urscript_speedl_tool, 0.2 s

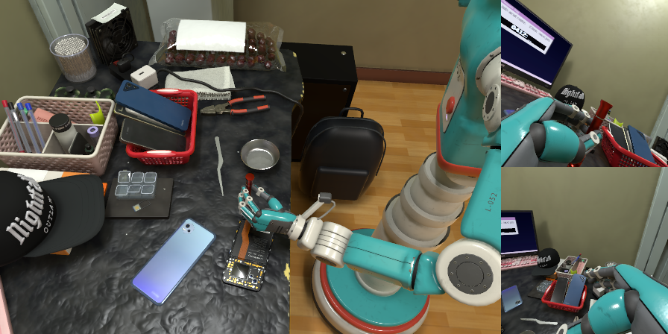R 65 288 687, -17 61 -77, -98 -5 17, 63, tips 10 -8 81, 14 69 82, 3 70 83, -8 70 80, -19 69 68. L 11 538 358, -53 -4 85, 81 28 52, 6, tips 12 -25 81, 13 -42 84, 2 -40 83, -9 -39 81, -14 -26 40. Camera 632, 2 80 60, 100 -2 0

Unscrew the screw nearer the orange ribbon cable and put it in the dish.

speedl(in_tool([0.000, 0.000, 0.000, 0.00, 0.00, 0.00]), a=5) # right
rq_move(0) # right
set_thumb([0.000, 0.000, 0.000]) # right
set_index([0.000, 0.000, 0.000]) # right
set_middle([0.000, 0.000, 0.000]) # right
set_ring([0.000, 0.000, 0.000]) # right
set_little([0.000, 0.000, 0.000]) # right
speedl(in_tool([0.001, 0.004, 0.008, 0.50, -0.17, 0.01]), a=5) # left
rq_move(255) # left
set_thumb([0.000, 0.000, 0.000]) # left
set_index([0.000, 0.000, 0.000]) # left
set_middle([0.000, 0.000, 0.000]) # left
set_ring([0.000, 0.000, 0.000]) # left
set_little([0.000, 0.000, 0.000]) # left
